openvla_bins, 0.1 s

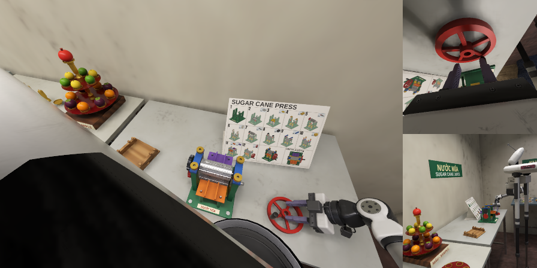R 329 286 572, -60 32 73, -39 69 -62, 43. Base. Head 34 49. Camera 673, 0 -66 -75

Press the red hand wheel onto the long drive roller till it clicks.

128 132 132 128 128 128 101 128 128 128 128 128
